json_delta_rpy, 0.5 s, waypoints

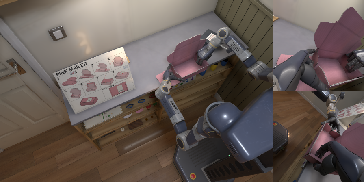R 521 -129 875, 0 -9 -100, -3 100 -9, 18, tips 15 31 124, 23 63 126, 6 63 125, -10 41 61, -21 40 55. L 525 71 869, 1 -90 -44, -100 -4 6, 91, tips 19 22 119, 24 -130 111, 5 -40 64, -10 -38 60, -20 -39 55. Base. Camera -21 584 1961, 44 -17 -88, -43 -90 -4

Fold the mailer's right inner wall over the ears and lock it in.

{"right": {"position": {"x": 0.8, "y": -0.9, "z": -0.4}, "rotation": {"roll": -0.1, "pitch": 0.1, "yaw": 0.0}, "grip": 0.02, "thumb": {"thumb_x": 1.2, "thumb_y": 18.2, "thumb_z": -6.1}, "index": {"index_x": -1.5, "index_y": -12.5, "index_z": -4.4}, "middle": {"middle_x": -0.7, "middle_y": -12.2, "middle_z": -5.1}, "ring": {"ring_x": 0.0, "ring_y": 0.0, "ring_z": -1.7}, "little": {"little_x": 0.1, "little_y": -0.1, "little_z": -0.8}}, "left": {"position": {"x": -0.6, "y": -1.1, "z": -6.6}, "rotation": {"roll": -0.9, "pitch": 0.6, "yaw": -0.6}, "grip": 0.92, "thumb": {"thumb_x": 1.5, "thumb_y": -1.7, "thumb_z": 1.0}, "index": {"index_x": 0.2, "index_y": 3.3, "index_z": 2.6}, "middle": {"middle_x": 0.0, "middle_y": 0.0, "middle_z": -0.1}, "ring": {"ring_x": 0.0, "ring_y": 0.2, "ring_z": -1.4}, "little": {"little_x": -1.3, "little_y": -1.2, "little_z": 2.8}}, "base": {"forward": 0.1, "left": 0.0, "turn_left": 0.0}}
